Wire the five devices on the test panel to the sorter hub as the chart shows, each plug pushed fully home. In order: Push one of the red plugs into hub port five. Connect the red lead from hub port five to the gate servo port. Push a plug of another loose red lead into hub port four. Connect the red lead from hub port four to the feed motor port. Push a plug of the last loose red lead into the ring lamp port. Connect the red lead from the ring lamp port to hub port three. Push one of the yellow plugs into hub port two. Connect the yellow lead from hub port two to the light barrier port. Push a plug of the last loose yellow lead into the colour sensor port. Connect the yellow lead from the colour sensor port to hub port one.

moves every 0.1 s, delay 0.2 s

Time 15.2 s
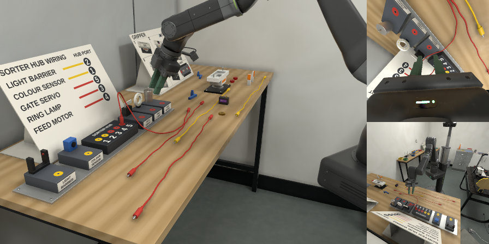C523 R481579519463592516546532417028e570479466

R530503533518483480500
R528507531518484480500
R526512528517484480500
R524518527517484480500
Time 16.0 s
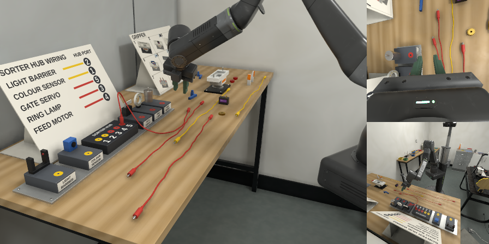C523 R503589544503584553593518467028e565486471

R512526514511491489500
R508520508507494493500
R504514504503497496500
R502507501
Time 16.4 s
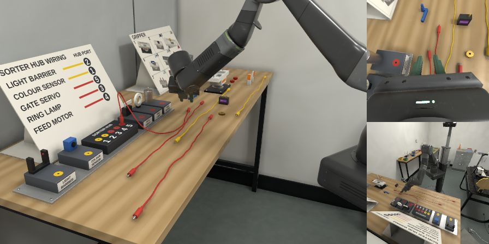C523 R509600551510572569599502484028e560494476

R502502500
hold
hold
R501501502500500501490
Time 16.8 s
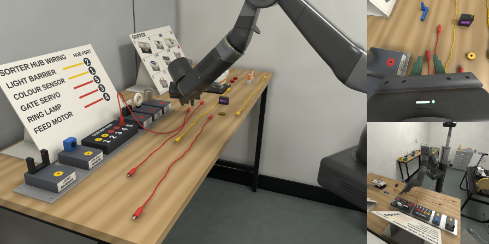C523 R510603552511571570599500485028e558497477

R501503504
R502505508500501500500
R503507510
R503508511
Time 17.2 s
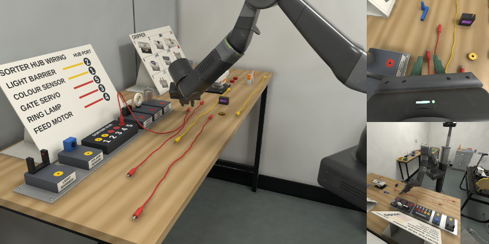C523 R510604553510571570599500485028e558498478

R502508510
R502509507
R502510504
R502508502
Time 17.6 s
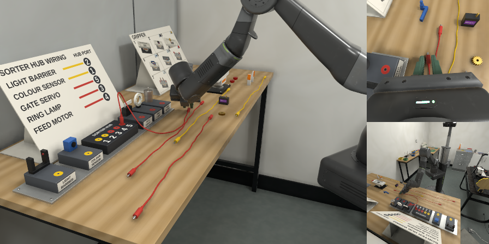C523 R510608558511571570599500485018e557501481

R501506501
R501503500
hold
hold
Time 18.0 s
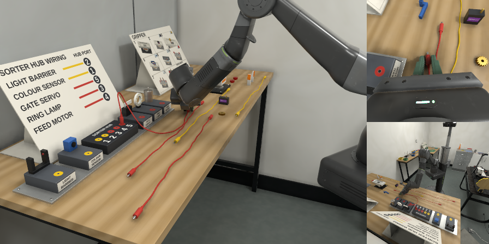C523 R510612559511571570599500485018e556504483

R501499499500500500482
hold
hold
R501499500
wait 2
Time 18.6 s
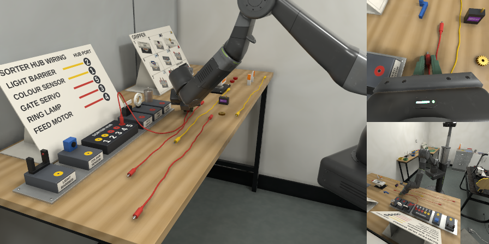C523 R510612558511571570599500485012e556504483

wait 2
R501492500
R501484499500501501500
R499475497498503503500
R497470494495505506500
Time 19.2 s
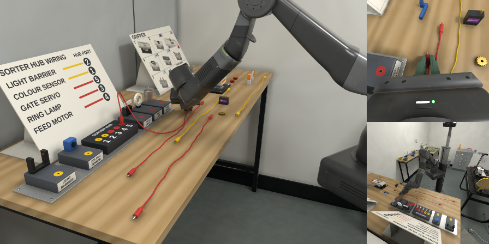C523 R510610559511571570599500485011e556504483

R494465491491509510500
R491465487488512514500
R487468484486514517500
R486470482484515519500
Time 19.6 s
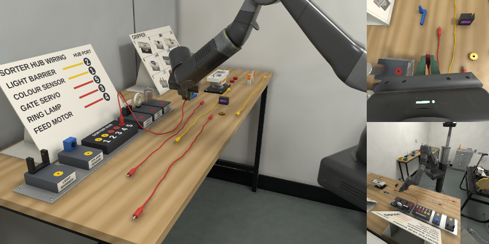C523 R508597556509578562596509474011e560496479

R484472481484516519500
R483474481484516519500
R481479479484516520500
R479484477484516520500
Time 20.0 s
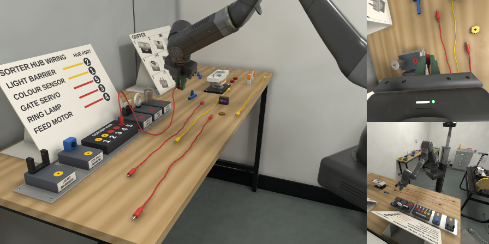C523 R501585548497591542582526450011e566487476

R476490475484516520500
R473495473483516520500
R472496473484517520500
R472497473484517520500
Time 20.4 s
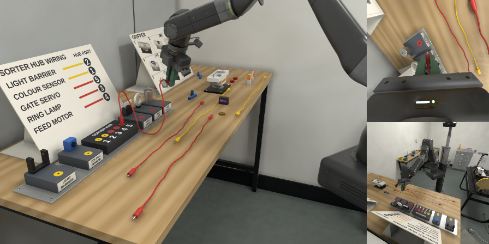C523 R491580538477594524558533426011e570483474

R473498472484516520500
R473499474484516520500
R476504477483517519500
R480510481483516518500
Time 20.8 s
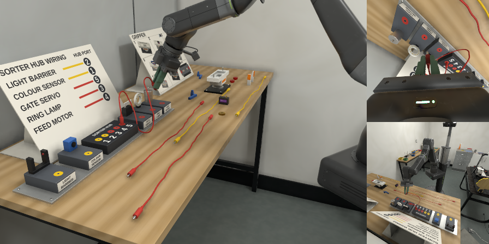C523 R478579527454588511528526408011e570482472

R486518486485515517500
R491525491488513514500
R495528496491509510500
R498526498494505507500
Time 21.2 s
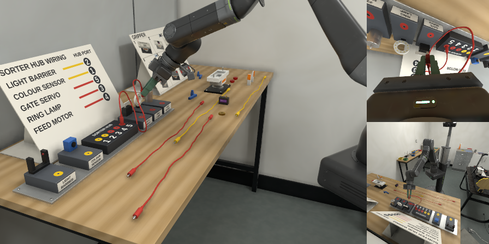C523 R470585520435576505501508400011e569483472

R501520499
R502513499499501501500
hold
R502501500
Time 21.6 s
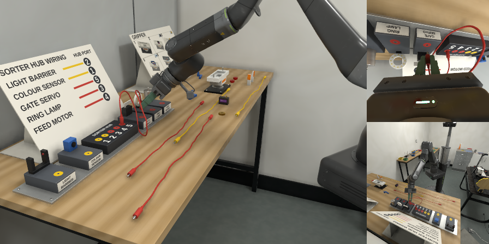C523 R468595519429570504494500400011e565488476

hold
hold
R501499499
hold
R501503499
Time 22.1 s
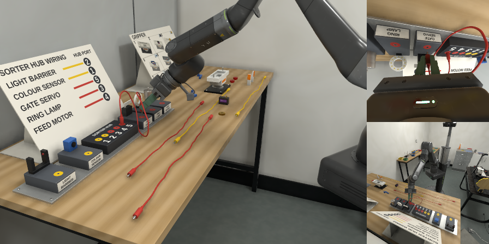C523 R468596519429570505493500400011e565489476

R501506499499500500500
R501507500
R501505500
R501505500
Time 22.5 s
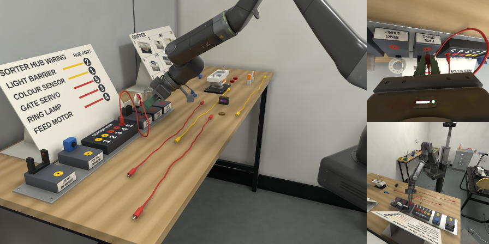C523 R468598519429570504493499400011e564490477

R501506500
R501508499
R501509499
R501511500
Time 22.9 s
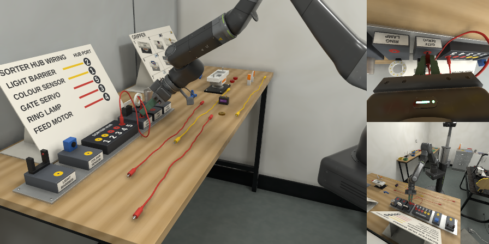C523 R468600519429570504493499400011e563491477

R501512500
R501509500
hold
hold
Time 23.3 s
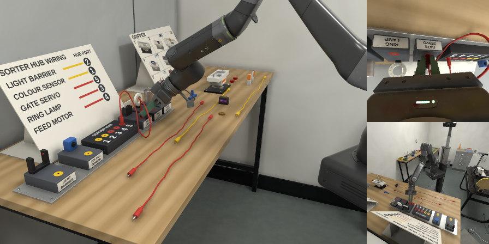C523 R468602519428569504494499400011e563492478

R501506499
R501503499500500498515
R501503499500500498507
hold
hold
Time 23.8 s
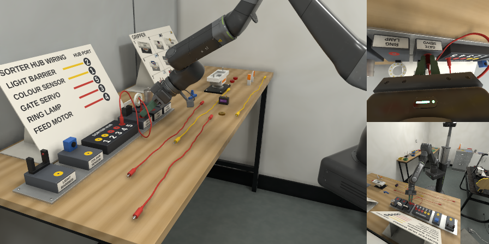C523 R468602519428570504494500400011e563492478

hold
R501499499
hold
R503496499
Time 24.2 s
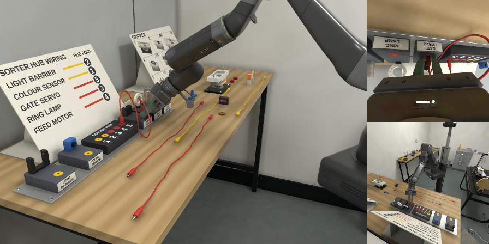C523 R468603519429571504493500400018e562492478

R507491499
R514482500
R519474499498501500510
R521467497495502500500
R520463494491504499500
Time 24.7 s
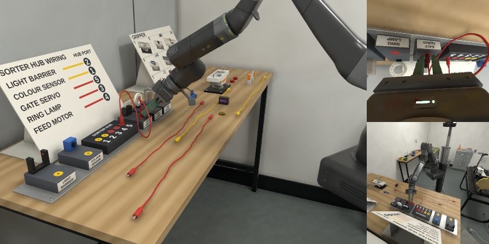C523 R471599518429571504494499400018e565489477

R515465490485507498500
R509470484480509497500
R503478478477511495500
R499485472475512494500
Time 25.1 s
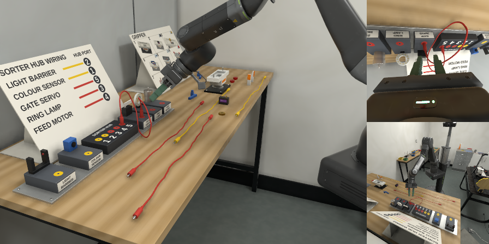C523 R479585516430572499487486402028e574479474

R497493466475513493500
R496496463475513492500
R496498460475513491500
R497499461476513490500
